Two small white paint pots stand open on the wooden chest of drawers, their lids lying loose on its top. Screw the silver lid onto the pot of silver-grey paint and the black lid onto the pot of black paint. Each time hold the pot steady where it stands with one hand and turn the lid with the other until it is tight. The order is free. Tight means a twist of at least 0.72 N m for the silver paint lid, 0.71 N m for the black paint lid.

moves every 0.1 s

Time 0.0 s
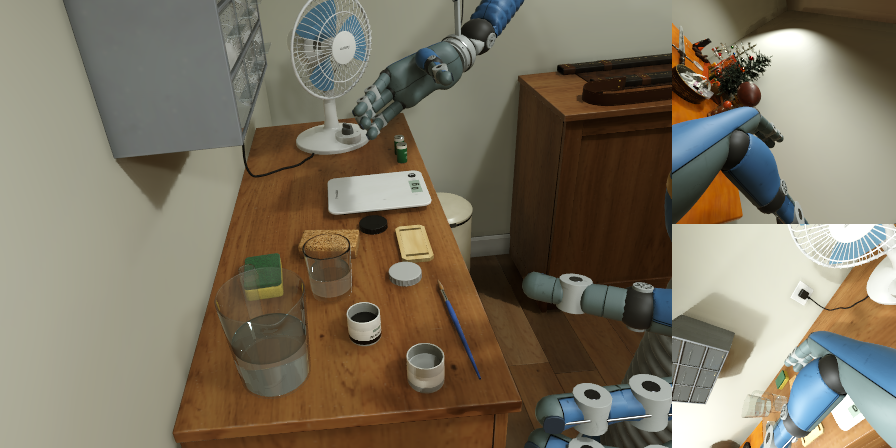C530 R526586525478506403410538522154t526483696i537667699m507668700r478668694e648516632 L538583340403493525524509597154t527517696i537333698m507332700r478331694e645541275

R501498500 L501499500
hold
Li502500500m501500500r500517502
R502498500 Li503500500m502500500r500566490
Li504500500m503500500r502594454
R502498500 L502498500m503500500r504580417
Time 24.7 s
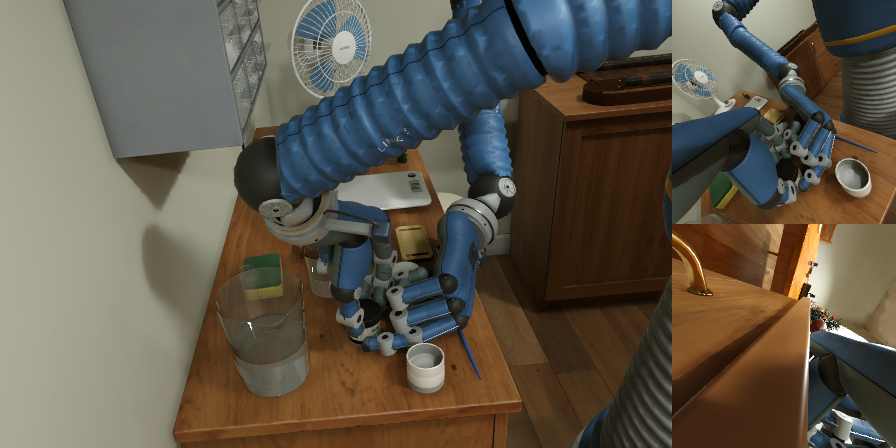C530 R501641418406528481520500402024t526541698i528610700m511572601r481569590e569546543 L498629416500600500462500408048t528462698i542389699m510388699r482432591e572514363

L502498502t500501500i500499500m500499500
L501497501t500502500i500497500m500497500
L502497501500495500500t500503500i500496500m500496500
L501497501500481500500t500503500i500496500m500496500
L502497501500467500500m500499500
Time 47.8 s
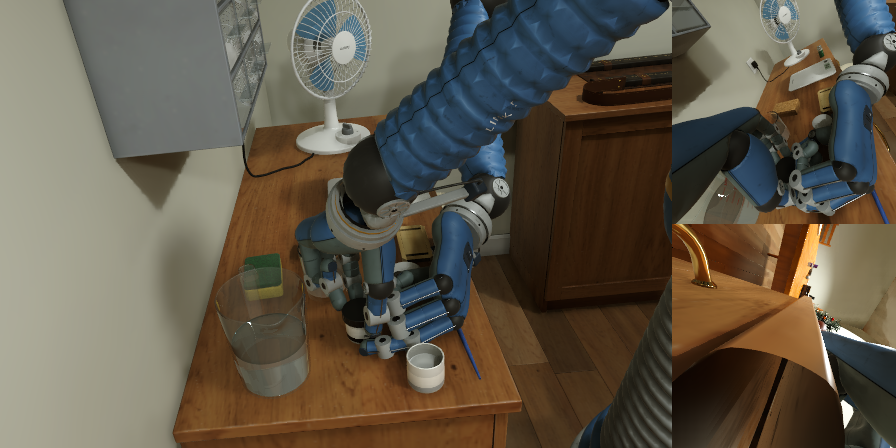C530 R499641418406528479522500402033t525534698i527616700m511570618r481565605e569546544 L497631417500600500544500410056t526467698i542383700m511386700r482434594e580493347

L502499502i500499500
hold
hold
Lt500490500i500508500m500509500r500501513
Lt500487500i500512500m500513500
Lt500487500i500512500m500513500
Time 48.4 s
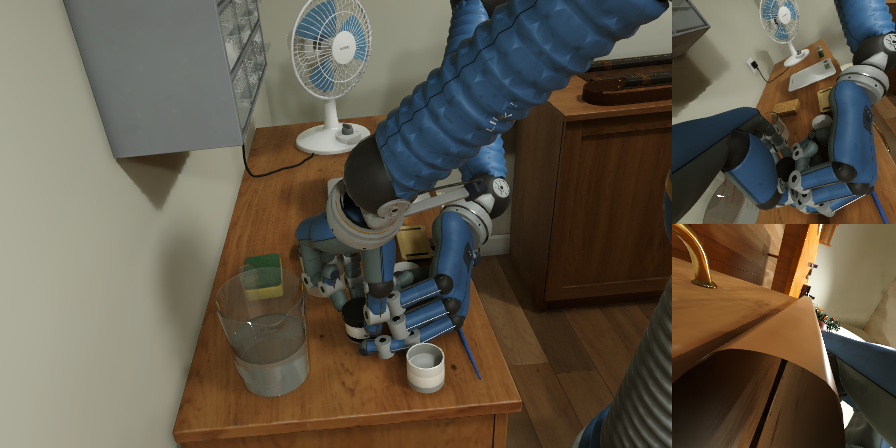C530 R499641418406528479522500402033t525534698i527616700m511570618r481565605e569546544 L497630418500600500544500410050t526465699i542388700m511389701r482435606e580493348

Lt500496499i499500500m500501499r500500502
Lt501492498i499499499m500502497r500500497
Lt502486496i499501498m500503496r500500495
Li499504498m500506497r500500495
Lt501487498i499506499m500508498r500500495
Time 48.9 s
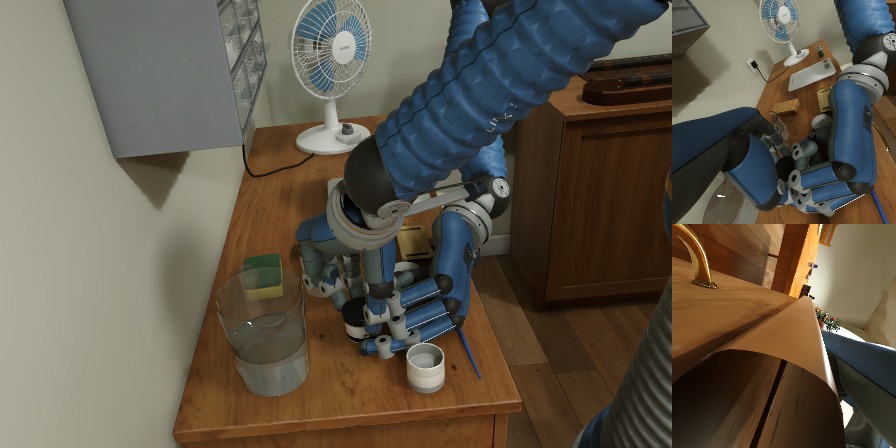C530 R499641418406528479522500402033t525534698i527616700m511570618r481565605e569546544 L497631418500600500544500410050t527463698i542386699m511387700r482435601e580493348

Lr500500495
Lr500499495
hold
Lr500499496
Lr500499496
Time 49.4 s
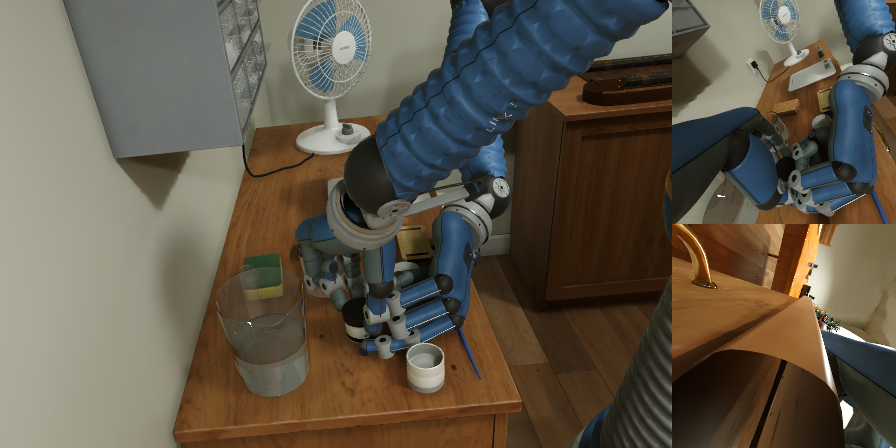C530 R499641418406528479522500402033t525534698i527616700m511570618r481565605e569546544 L497631418500600500544500410050t527463698i542387700m511388700r482434595e580493348

hold
Lt500491498i500504499m500505498
R501499502 Lt500497500i500501500m500502500r500500501
L502498501t500501500i500499500m500499500r500501502
Lt500502500i500498500m500498500
L502498502t500503500i500496500m500497500r500500501
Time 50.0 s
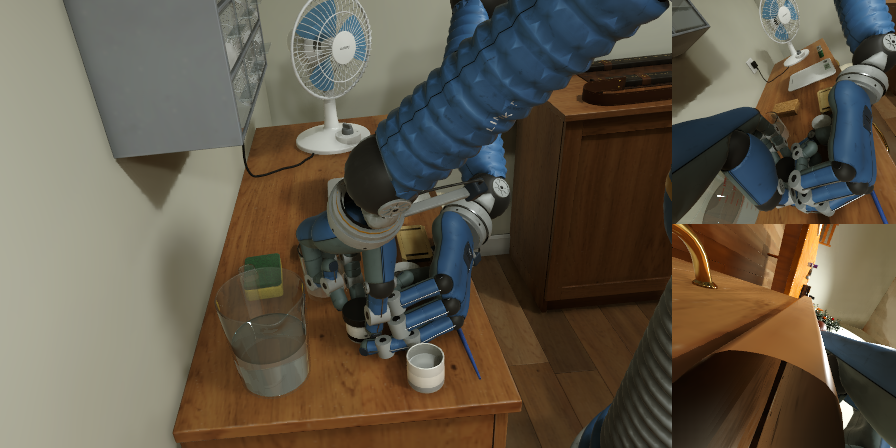C530 R499641418406528479522500402033t525534698i527616700m511570618r481565605e569546544 L497631418500600500544500410054t526466698i542385700m511386700r482434594e580492348

R501499502 Lt500504500i500496500m500496500
hold
hold
hold
hold
R501499502t502510499i501492499 Lt500489499i500509500m500510499r500502512
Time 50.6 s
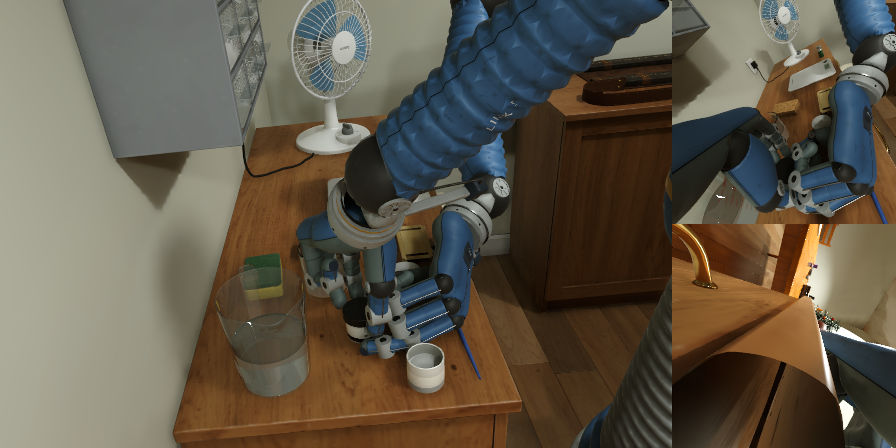C530 R499641418406528479522500402033t525534698i527616700m511570618r481565605e569546544 L497631418500600500544500410061t526469698i542382700m511383700r482434594e580492348

Rt502518498i502484498m500500496r500501497 Lt500485499i500512500m500513499
Rt503526495i503477495m500499495r500500495 Li500513500m500513500r500501510
Rt503524495i503479495m500500495r500500495 Lt501495499i499501499m500502499
Ri503479495m500500495r500500495 Lt502485497i499504498m500504497r500499497
Rm500500495r500501496 Lt502475494i498507497m499508495r500500495
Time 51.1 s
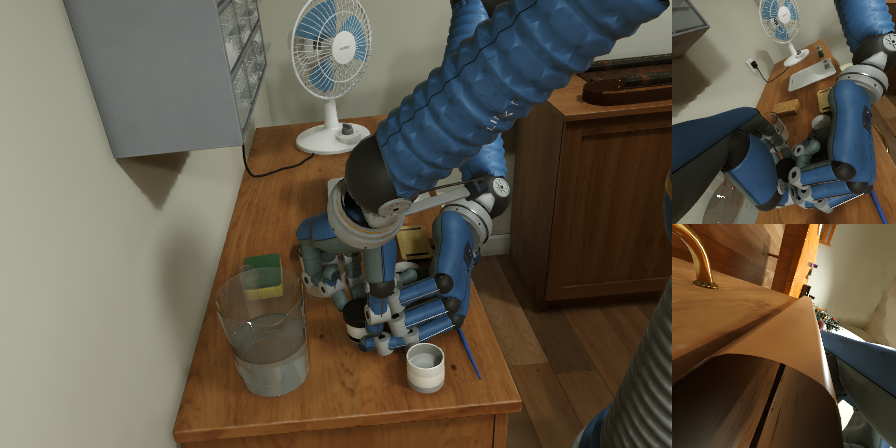C530 R499641418406528479522500402022t526541698i528609699m511570611r481565598e569546544 L497631418500600500544500410050t526465698i542389700m511389700r482435604e580492348

Rt503523495m500500495r500501496 Lt502473494i499510498m499511496
Rm500500495r500501496 Li499512498r500500495
Rm500500495r500501496 L501498502500504500500r500500495
Rm500501496r500501496 L501498502500511500500
L501498501500517500500r500499496
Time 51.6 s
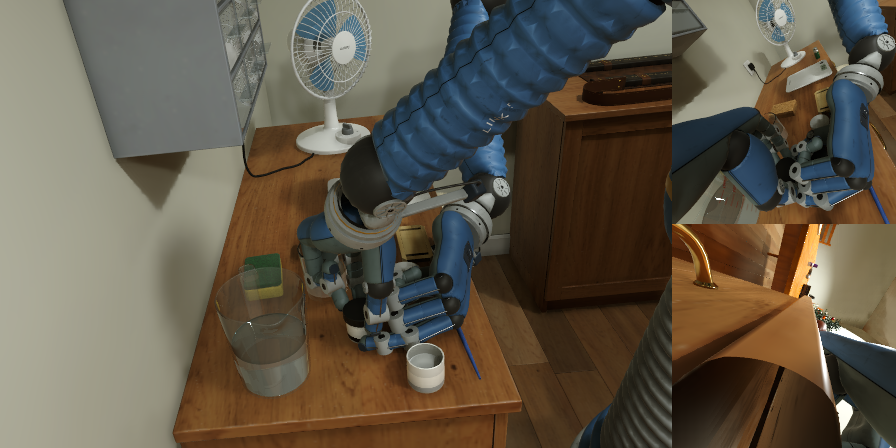C530 R499641418406528479521500402022t526542698i527609699m511570603r481567592e569546544 L497631418500600500539500408049t527464698i542389700m510390699r482435597e580493348

Rm500502498r500502498 L501498501500518500500r500499496
L501498501500517500500
L501498501500516500500t498474494r500499496
L501498502500515500500
L501498502500515500500t495474494r500498498
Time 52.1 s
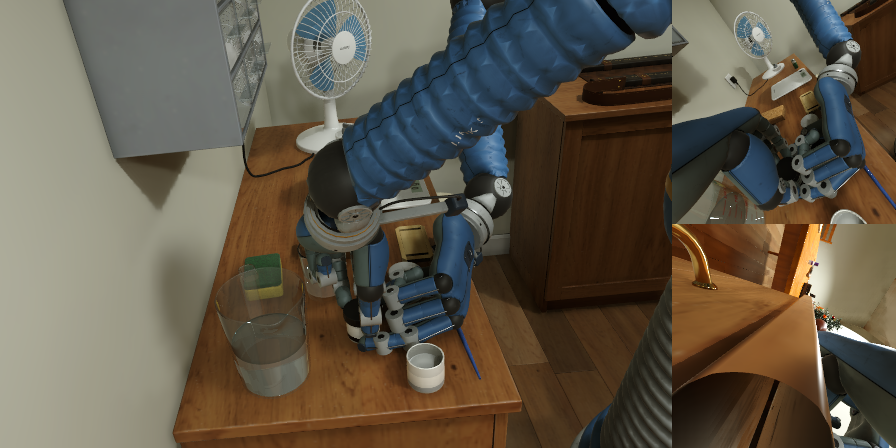C530 R499641419406527481520500402023t526543697i527611700m511572602r481569590e569546544 L497631418500600500519500402049t532464698i542388700m510391699r482434591e578499348

L501499502500514500500t493474494i499513497m501509497r499498499
L502498501500512500500
Rt502520495 L502498501500509500500
L500498501500506501500
L500499501499506501500
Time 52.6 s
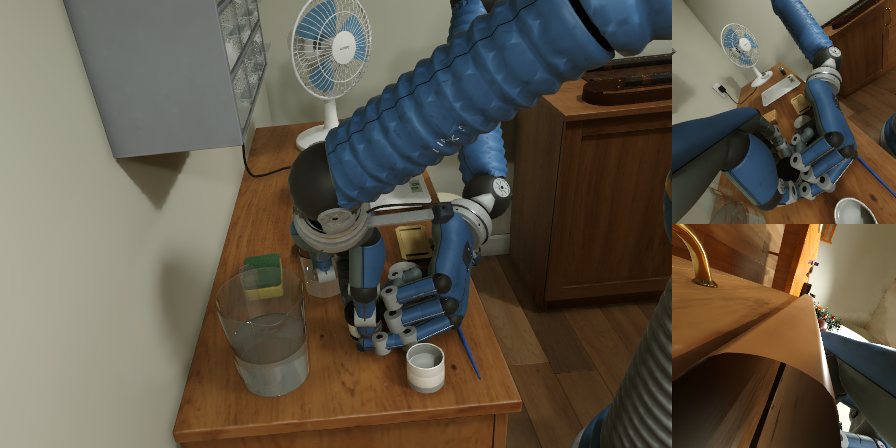C530 R499641418406527480520500402021t526544697i527610700m511572602r481569590e569546544 L497631418500600500506500400049t529464698i542389700m511391699r481432590e576503350

L500498501499506501500
L499498501499507501500t494475494r500499499
L499498501500510501500
L499499501500511501500
L500499500500510501500
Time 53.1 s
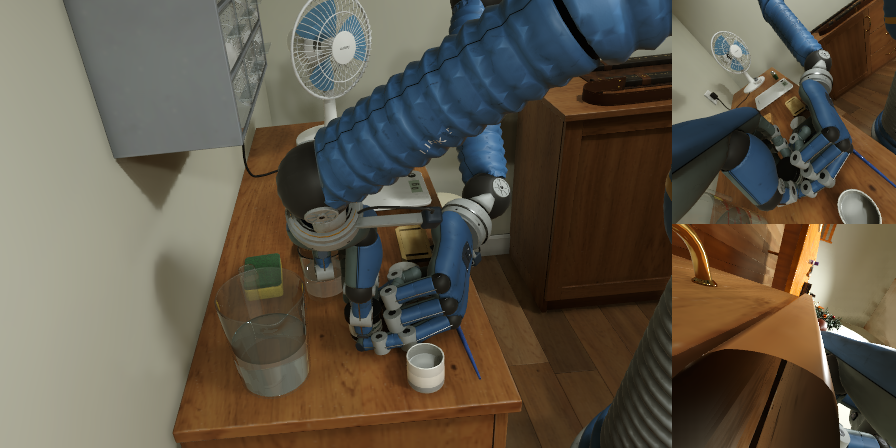C530 R498641419406527481520500402021t527545697i527610700m511572602r481569590e569546544 L497630418500600500496500400049t530464698i542388700m511391699r481431590e575506352

L500499500500508500500
Rt501518496i503477494 L500498500499507500500
Ri503478494 L500498501499506501500
L500498501499506501500t494475494
L500499501499507501500
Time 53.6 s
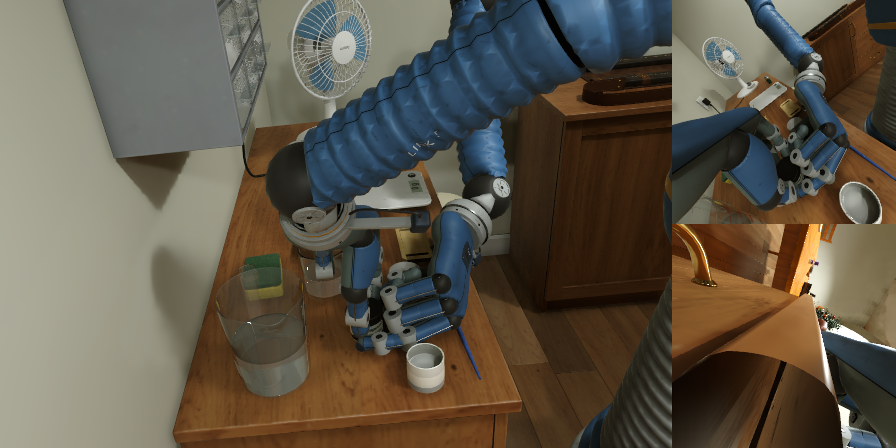C530 R498641418406527481520500402020t526545697i527610700m511572602r481569590e569546543 L497631418500600500488500401048t528463698i542388700m511391699r481431590e574508354

L500498500500510501500
L500499500500512501500
L500499500500511501500
L499499500499508501500
R506500501500498500500 L498499500499506501500
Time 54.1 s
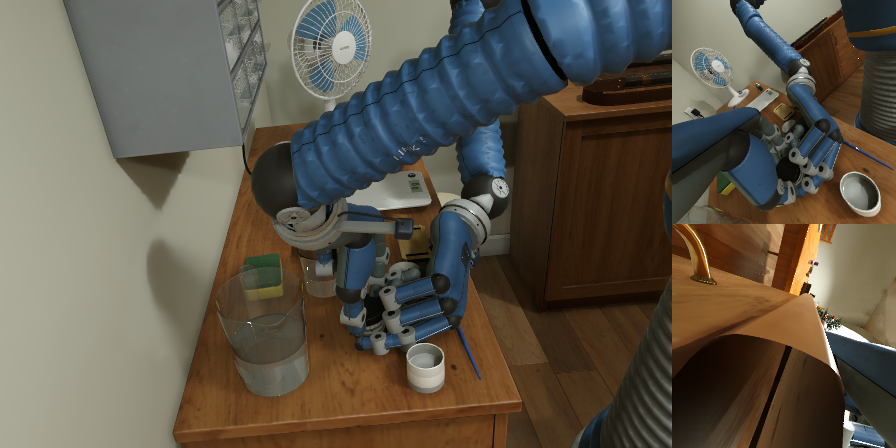C530 R498641418406527480521500402018t526546697i528608699m511572602r481569590e569546543 L498630418501600501476501403048t526463698i542388700m511391699r481431590e573512357

R506500501 L498499500499505501500
L498499500499506501500
L498499499499507501500
L498499499499510502500
L499499499499510502500
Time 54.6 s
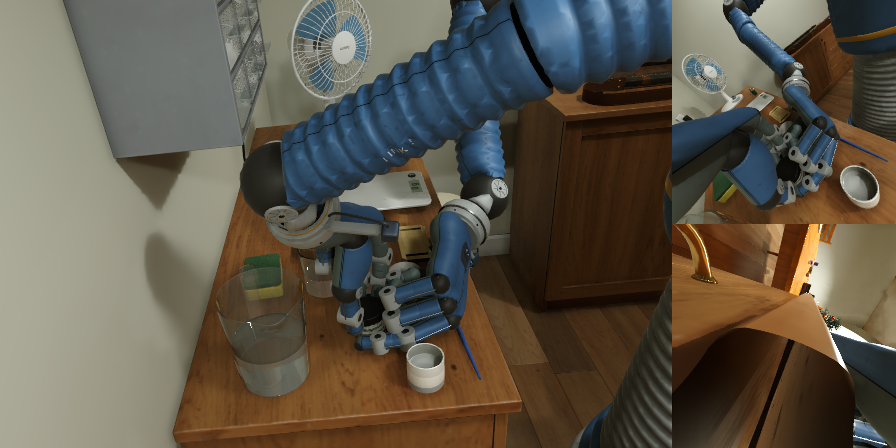C530 R498641418406527480521500402017t526547697i528608699m511572602r481569590e569546544 L497630418501600501468502405047t526462698i543387700m511391699r481431590e572515360

hold
hold
hold
hold
R506499501t501511497i503484496
R506498501t500504499i501495499
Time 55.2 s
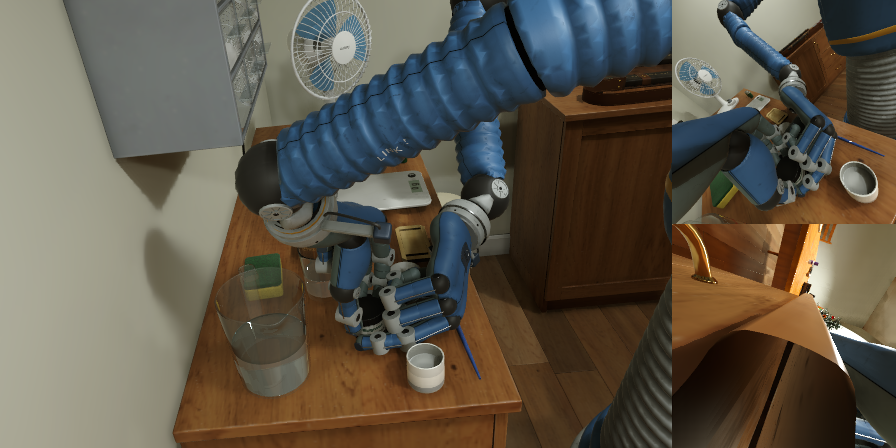C530 R498641418406527480521500402017t526547697i528608699m511572602r481569590e569546544 L498630418501600501464501407047t526462698i542387700m511391699r481431590e572517362

R507498500t500499500i500501500 L499499499499498501500
R508498500t500498500i500502500 L500499498499493501500
R509498499t500497500i500502500 L501499498499486501500
R507498499t501498500i500503500 L502499498499480502500t502478495i498514497
R506498498t501492500i499506500m500498508r500497507 L504499498499477502500
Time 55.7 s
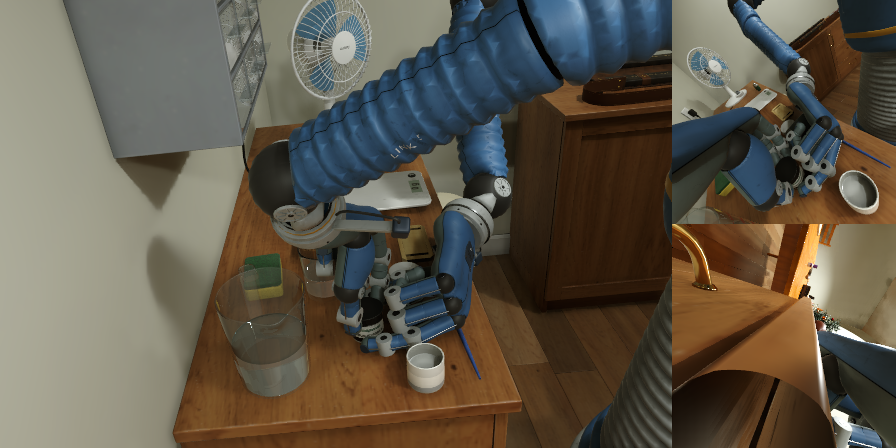C530 R500641418406527479522500402027t526540698i527613700m511572602r481569591e569546544 L498631418501600500479500402047t520461697i543388700m511390700r481431590e573513358

R506498498t501491500i499508500m500499509r500496510 L504498497500474502500
Rt501491500i499507500m499500509r500496511 L504498498500468501500t506478495
Rt501493500i500503500m499500510r500499509 L503498498501461501500
Ri500499500m500499508 L502498500501456500500e512467488
Rt501502500m500499507r500500504 L502498500501456501500
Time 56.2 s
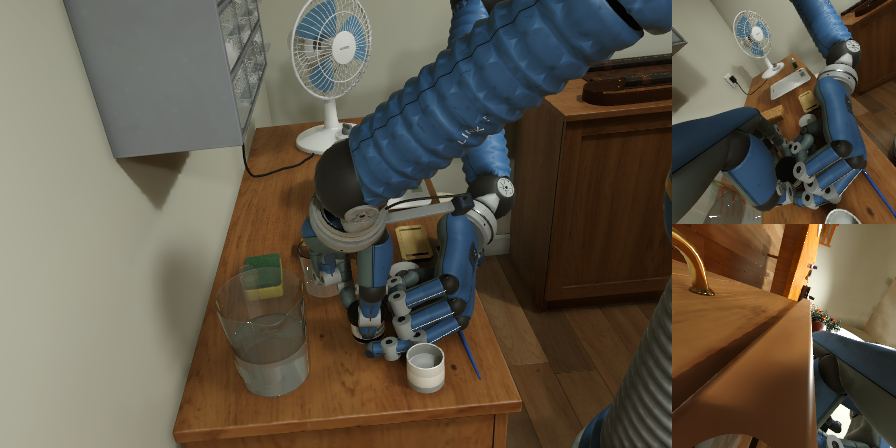C530 R501641417406527479522500402040t526529697i526620700m511570617r481565605e569546544 L498631417500600500527500404047t522462697i543388700m511390699r481431590e578498347

Rt501509500i501493500m500500501r500500499 L501498500500468501500t505477495
Rt501516499i502488499m500500495r500500495
Rt501516498i502486498m500499495 L501498499500494500500
R501498500t501510499i501491499m500500495r500500495 Lt506477495i497514497
Rt500506500i499497500m500500495r500501495
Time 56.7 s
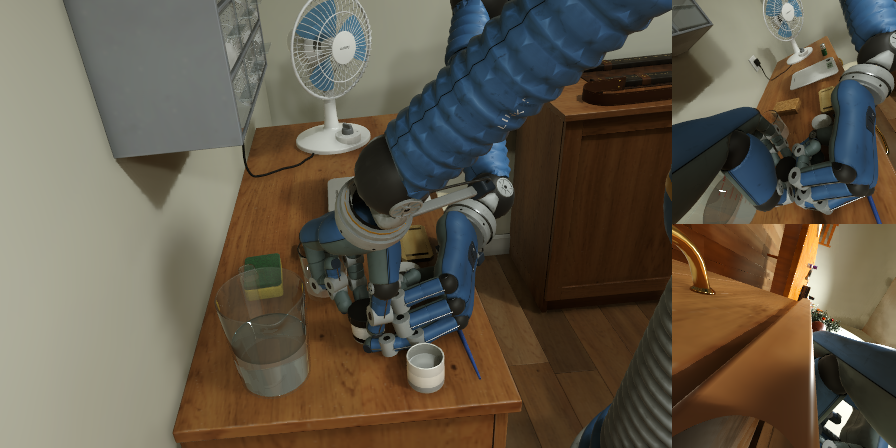C530 R501641417406527479522500402024t526540697i528610699m511569613r481565600e569546544 L498631417500600500548500412047t523462698i543388700m511391699r481431590e581491347

Rt500499501i499504501m500500495
Rm500501497r500502498 Lt503488498i499507499m500505499
Rm500501503r500500503 Lt499500500i501500500m500499500
Rm500501506r500499506 Lt499501500i501499500m500498500
Rm500500507r500499506 Lt499502500i500497500m500497500
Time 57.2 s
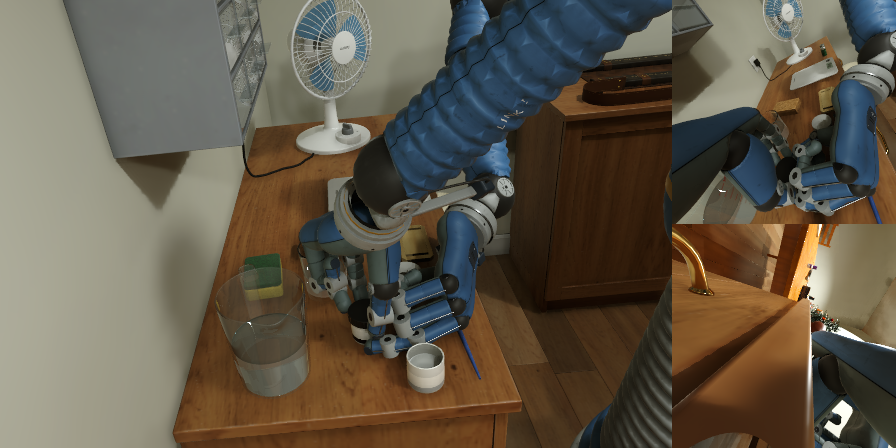C530 R501641417406527479522500402028t526538698i527614700m511570613r481565601e569546544 L498631417500600500547500412051t523465698i543387700m511389699r481431590e581491347

Rm500500505r500500504 Lt500503500i500496500m500496500
Rr500500503 Lt501504500i499495500m500494500r500502504
Rm500500502 Lt502503500i499497500r500502508
Ri500499500 Lt503502500r500501510
Rt500495500i499502500 Lt502500500i499501500r501501509
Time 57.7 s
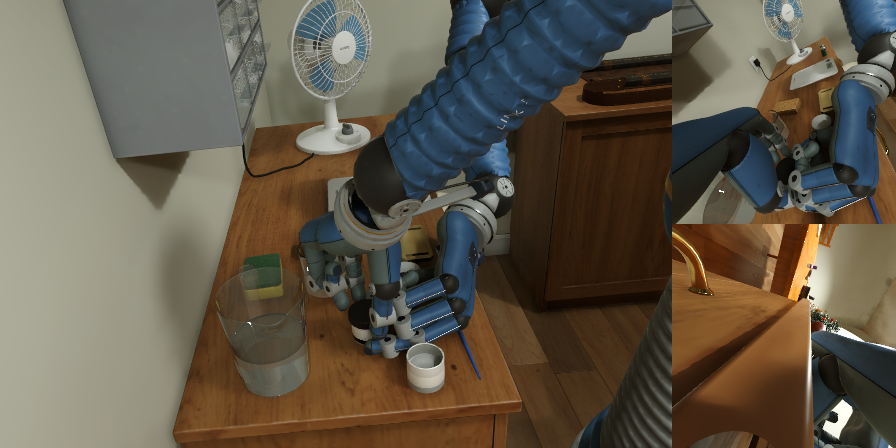C530 R501641417406527479522500402028t526538698i527614700m511570617r481565605e569546544 L498631417500600500547500412061t525469698i542382700m511383699r481433599e581491347

Lr501502508
Lt501499500r501503506
Rt501498500i500501500m499500502r500500502 L501497501
Rt501498500
Lr500500501
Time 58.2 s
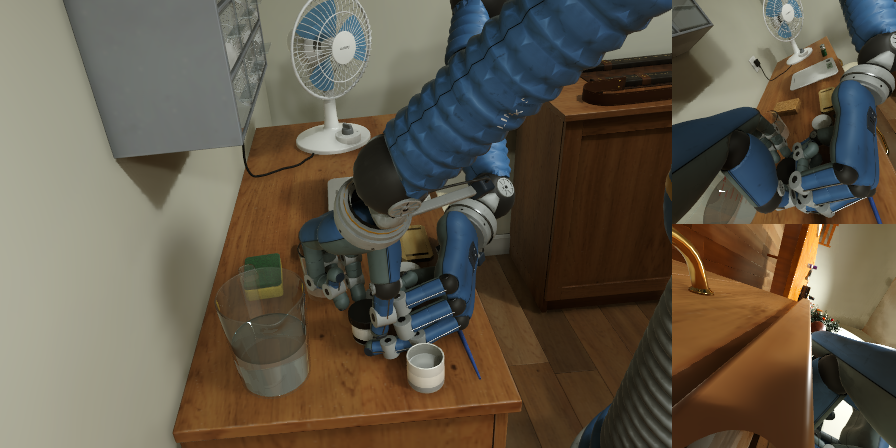C530 R501641417406527479522500402034t526533698i527617700m510570619r481565606e569546544 L498630417500600500547500412060t526468698i541383700m511383699r482436606e581491347

hold
hold
R504498501 L504497501
R507498502 L507497501
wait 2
Rt500500499
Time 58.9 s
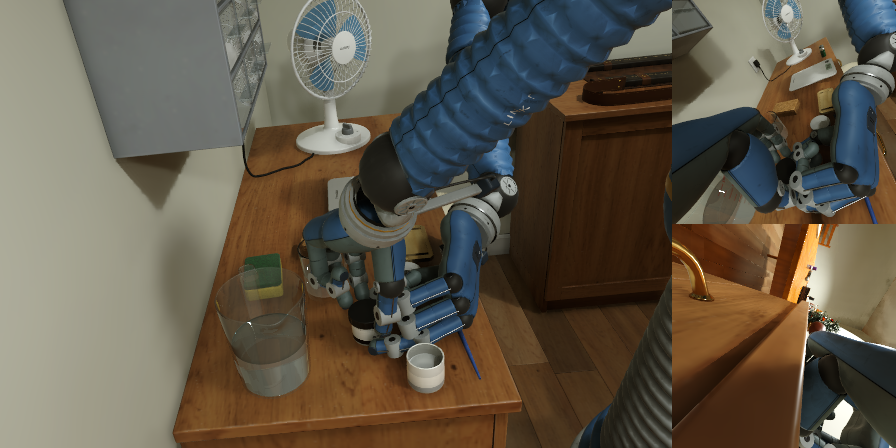C530 R502640417406527479522500402035t527532698i527617700m510570619r481565607e569546544 L500630417500600500547500412059t526468698i541383700m511383699r482436606e581490346

hold
hold
Rt500500501
R502498500t500508501i501491500 Lt500491500i500510500m500508500
Rt500512501i501488500 Lt500488500i500513500m500512500
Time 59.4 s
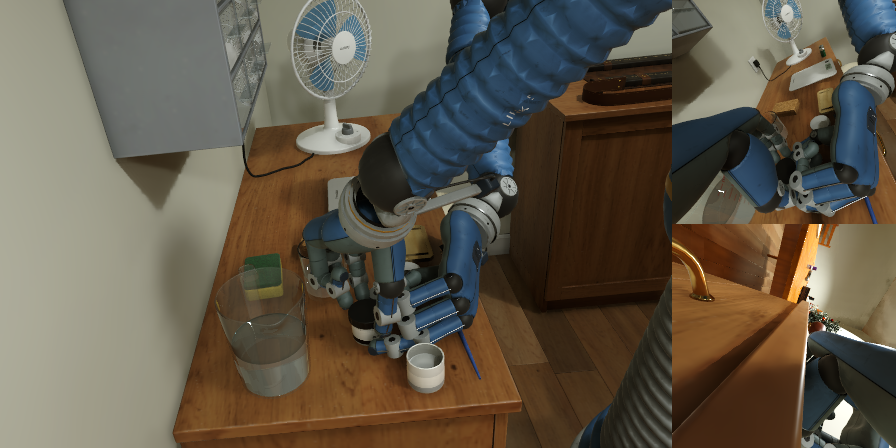C530 R502641417406527479522500402033t526534698i527615700m510570619r481565607e569546544 L500630417500600500547500412056t526466698i541385700m511384699r482436606e581490346

Rt500513500i501487500 Lt500488500i500514500m500512500
Rt500503499i500496499 Lt501496499i500503499m500501499
Rt501510497i501489497m500500496r500500496 Lt502485496i499505497m499503497r500499496
Rt502518495i502481495m501499495r500500495 Lt503476494i498509496m499507496r500500495
Rt503521495i503480495m501499495r500500495 Lt502475494i498512497m499509497r500500495
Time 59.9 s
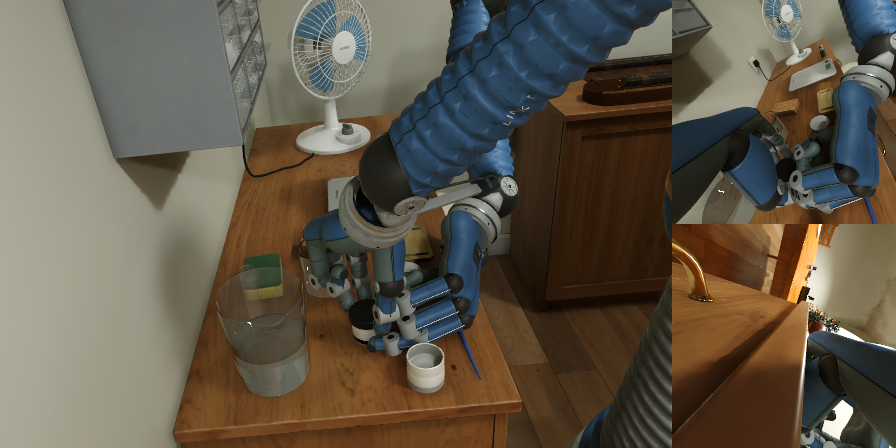C530 R502641417406527479522500402023t526540698i528609700m511570616r481565603e569546544 L500630417500600500547500412049t526464698i542389700m511388699r482435603e581490346

Rt502523494i503478494m500500495r500500495 Lt502475495i498514497m500511497r500500495
Rm500500495r500500495 Lr500500495
Rm500500495r500501495 Lt503476495r500499495
Rm500500495r500501496 L501499501r500499496
Rt503522495m500500495r500501496 L501500501r500499496
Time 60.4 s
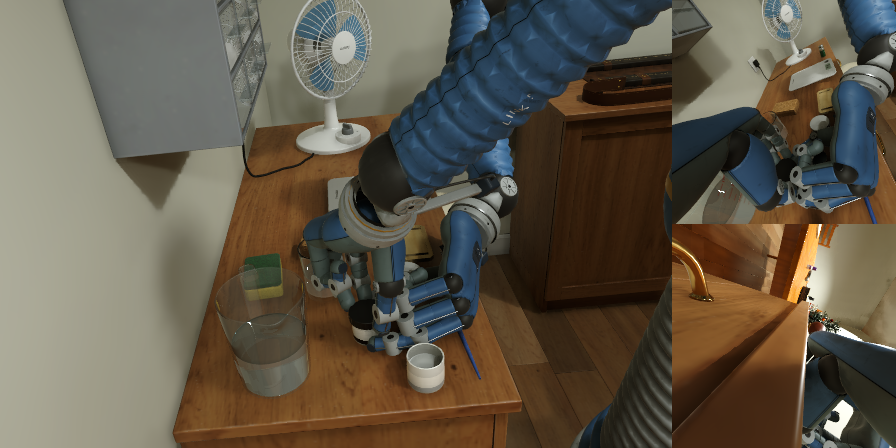C530 R502641417406527479522500402022t526540698i528608700m511569608r481566596e569546544 L500630417500600500547500412049t526463698i542389700m511389699r482434596e581490346

Rm500500495r500501496 L501501501r500499496
L501502501
Rm500501497r500502497 Lr499498497
L501502501
Rm500502498r500502498
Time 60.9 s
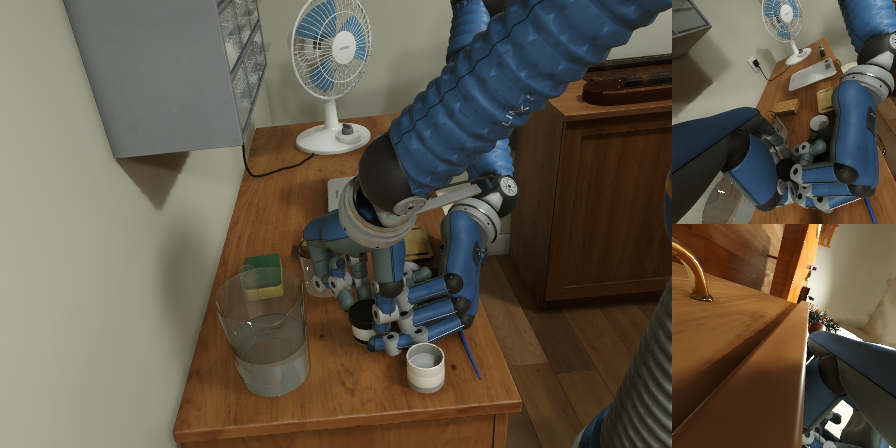C530 R502641417406527479522500402023t526540698i528608700m511570602r481568591e569546544 L500630417500600500547500412049t526463698i542389700m511389699r481432590e581490347

hold
hold
R502498501 L501503500500504500500
L501503500500509500500
L500503500500515500500
L500504500500519501500
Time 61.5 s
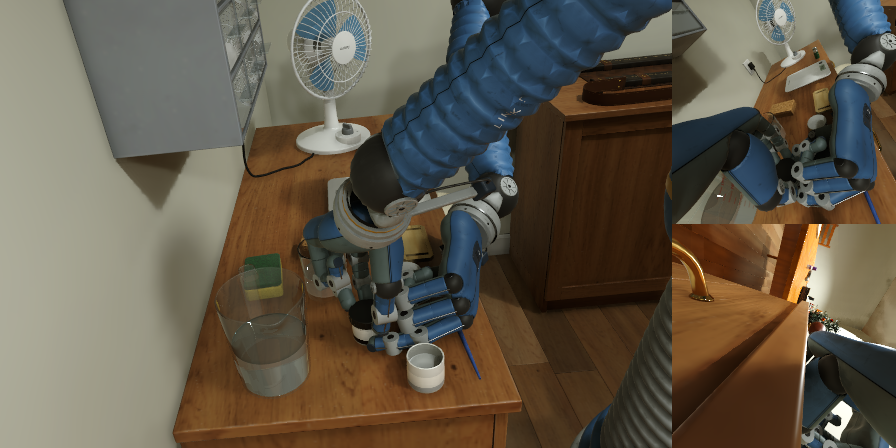C530 R502641417406527479522500402024t526540698i528608700m511571601r481569590e569546544 L500630417500600499540499408048t528464698i542389700m511390699r481432590e580492347

L501504500500520501500
R502498501 L502504500501520500500
L502503500501520500500t495475494m500507498r500499500
L502504500501520500500
L502503500500520500500t492476494
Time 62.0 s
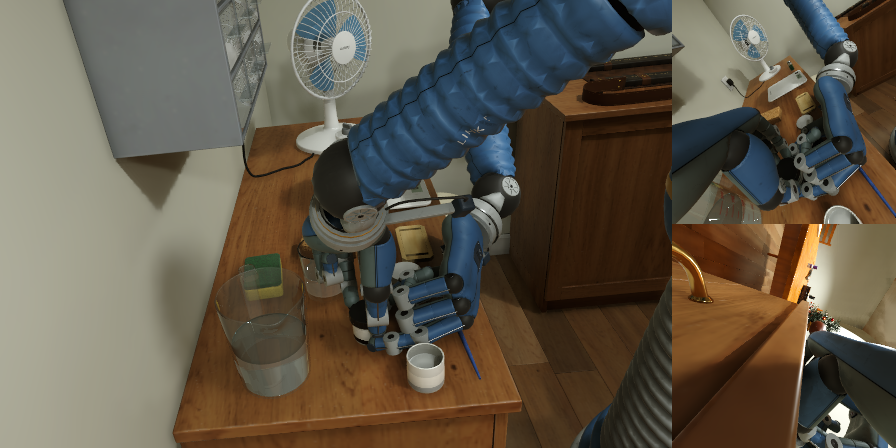C530 R503641417406527480521500402023t527542697i527609700m511571601r481569590e569546543 L499630417500600500515500401047t533463698i541389700m511391699r481431590e578499347

L502503500500519500500
L503503500500515500500
Rt501520495i504476493m500501500 Lt490477494i499514497
hold
hold
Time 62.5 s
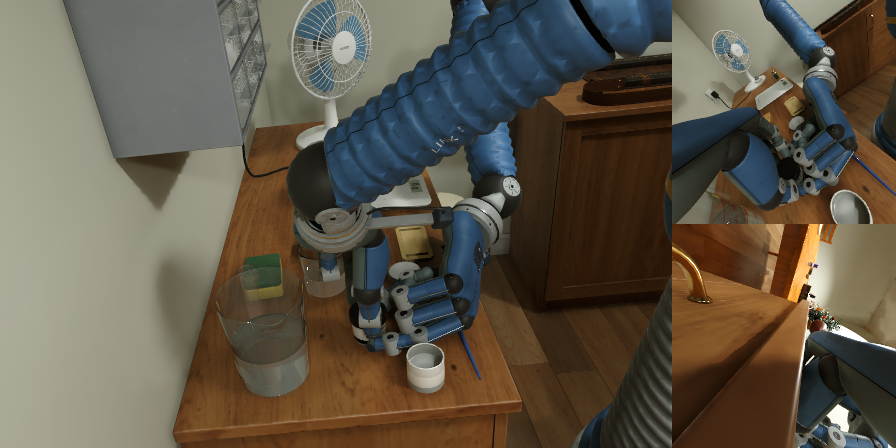C530 R502641418406527481520500402023t527543697i527610700m511572601r481569590e569546543 L499630417500600500499500400047t533462698i541388700m510391699r481431590e576504349

Rt500518496i504476494 Lt488477494
hold
L502503501500506500500
L502503501500511500500
Ri504475493 L501503501500514500500t487477494
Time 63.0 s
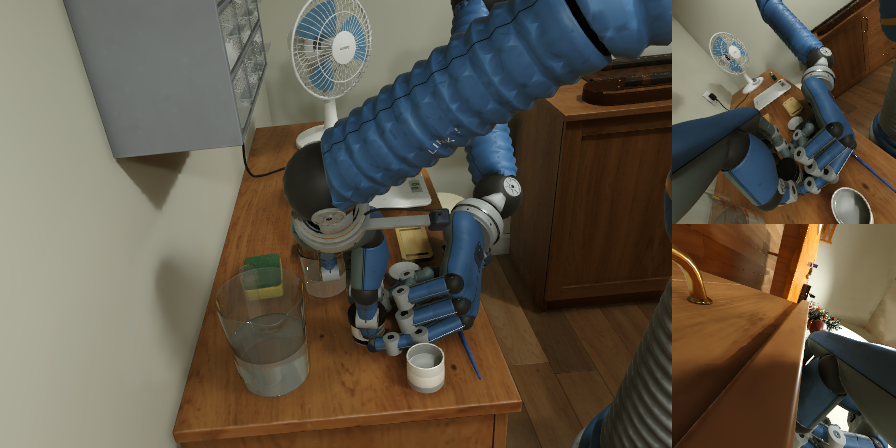C530 R503641417406528481520500402022t527542697i528608700m511572601r481569590e569546543 L499630416500600500495500400048t526463697i542389700m510389699r481431590e576505350

L502503501
Lt496477495i499512497
hold
hold
Rt500515497i502484496
Rt500505499i501495499
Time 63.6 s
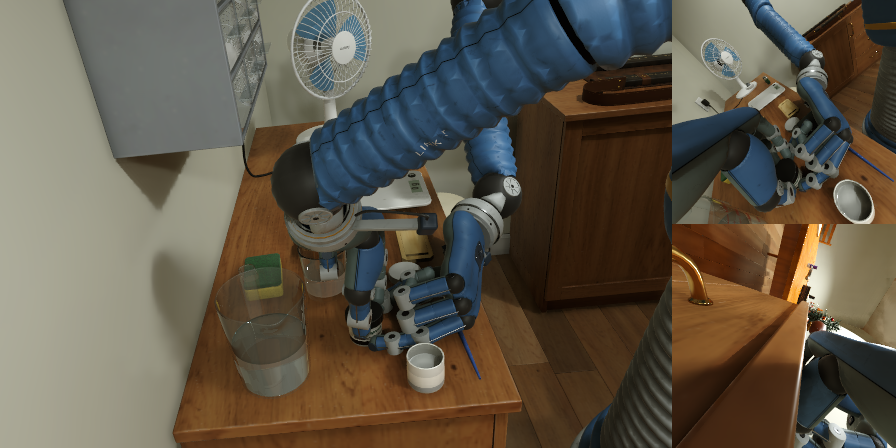C530 R503641417406528480521500402022t527542697i528608700m511572601r481569590e569546543 L499630416500600500488500401048t524463697i542390700m510389699r481431590e575507352

Rt500499500i500501500
Rt500498500i500502500
R499498501t500497500i499504500 Lt503477495m501510497
Rt500496500i499505500
Rt500491500i499510500m500498508r500497507
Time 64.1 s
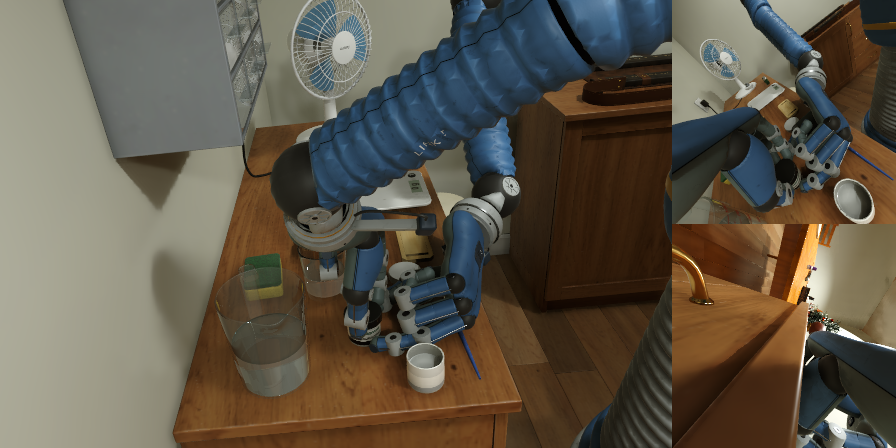C530 R503641417406528479522500402027t526539697i527611699m511572601r481569590e569546544 L499630416499600500487500401048t520463697i542391699m512388699r481431590e575507352

Rt500490501i499510500m500499509r500495510 Lt505476495
Rt500490501i499506500m500500509r500497512
Rt501493501i500501500m499500509r500499509
Rt501497500m499499508r500500506 L504503501500500500500
Rt500502500m500500504r500500504 L504502501500497500500t506476495m499510497
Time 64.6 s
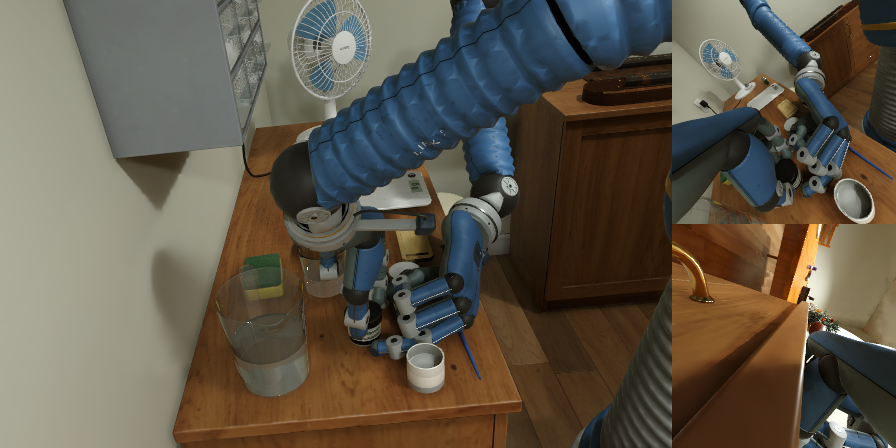C530 R503641417406527479522500402042t526527698i527620700m511570616r481565604e569546544 L499630416499600500487500401048t521463697i543391699m512388699r481431590e575507352

Ri500499500m500500503 L504501501500494500500
Rt500504500m500500503 L503499501500492499500
L503498500500492499500t506476495m500510497
L503498500501494499500
hold
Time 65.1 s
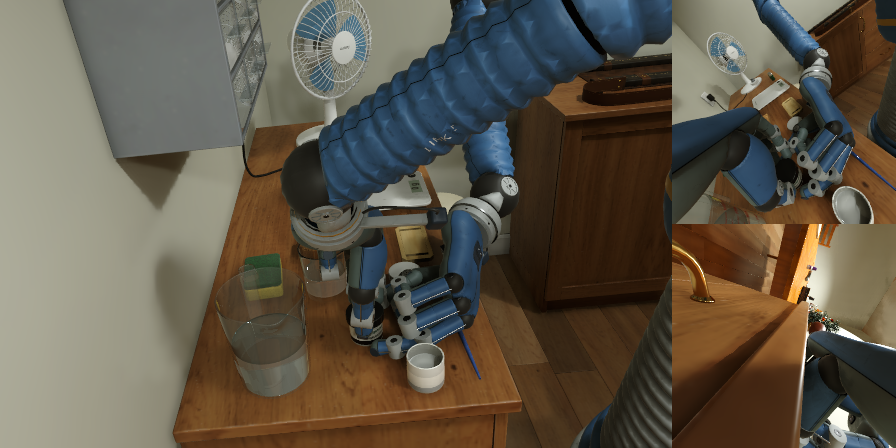C530 R503641417406527479522500402038t526530698i527620700m511570620r481565606e569546544 L499630417500600499496499400048t524463698i543390699m511389699r481431590e576504350

hold
hold
Rt500502500i500498500 L501499501t503482496i498509498m500507498
Lt501494499i499503499m500503499
Lt500501500i500499500m500499500
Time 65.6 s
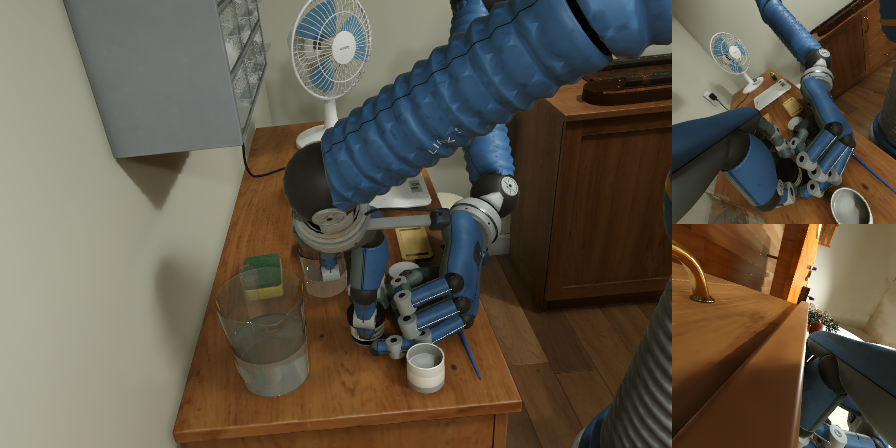C530 R503641417406527479522500402036t526532698i527619700m511570620r481565606e569546544 L499630416500600500497500400049t525464698i543389700m511388699r481431590e576504350

Lt500502500i500498500m500498500
Lt500503500i500497500m500497500
Lt500504500i500496500m500496500
Lt501507500i500491500m500492500r500503507
Lt501505500i499493500m500494500r500502508
Lr500502508
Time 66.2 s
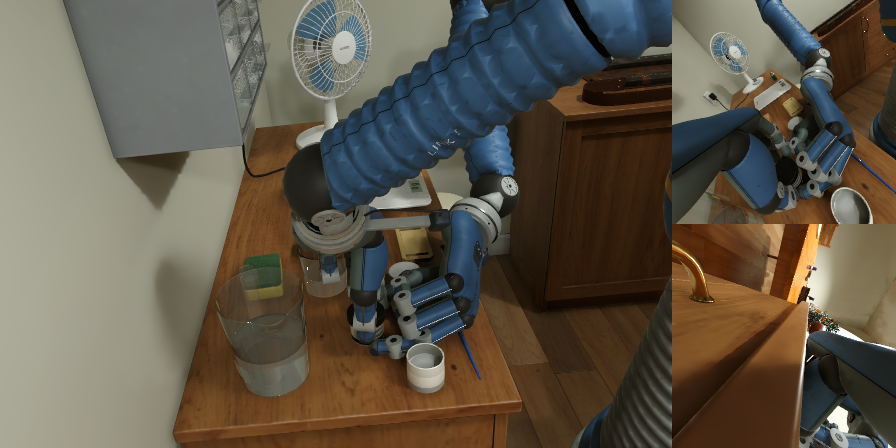C530 R503641417406527479522500402036t526532698i527618700m511570620r481565606e569546544 L499630416500600500497500400063t525470698i543382700m511381699r481433594e576505350

Lt501500500r501501509
Lr501502508
hold
hold
R501497501 L502497501r500500501
R502497501 L502496501499499501500
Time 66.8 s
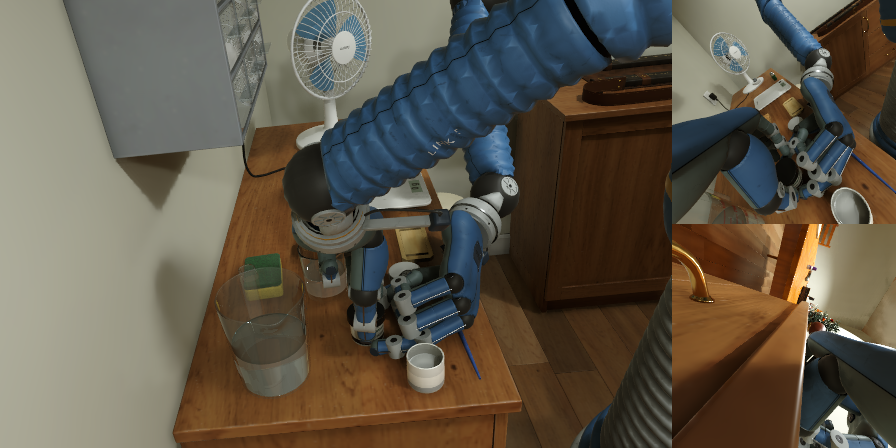C530 R503641417406527479522500402036t526532698i527618700m511570620r481565606e569546544 L499630416500600500497500400066t526471698i542379700m511379699r482435606e576505350

R507494502500499500500 L503489501499496501500
R513492503500498500500 L504480502499493500500
R521488505500497500500 L507469506500489500500
R528484505500496500500 L510463512500485500500
R535481503500495500500 L514463523500481500500
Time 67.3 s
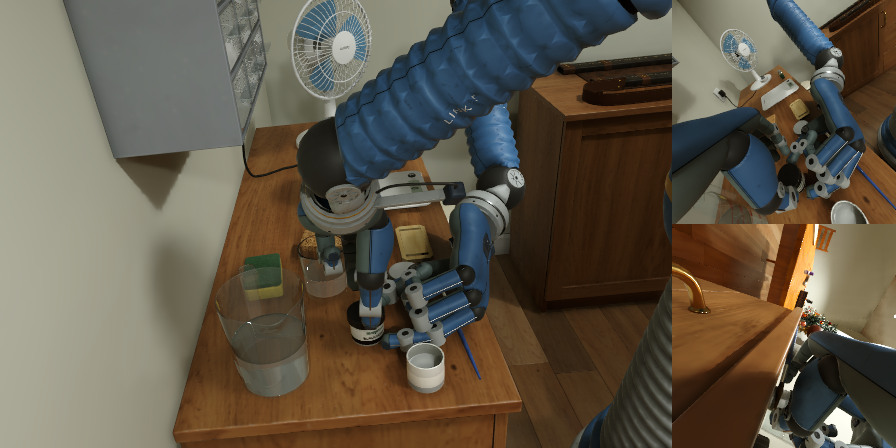C530 R508638418407528476525500403036t526532698i527618700m511570620r481565606e569543547 L500623417500600500508500400066t526471698i542379700m511379699r482435606e579495347

R539479501500494500500 L517466532500479500500
R541479498500493500500 L521476541500478500500
R542481494500492500500 L522485547500478500500
R541482489499492500500 L523497550500477500500
R541485485500492500500 L523506552500477500500
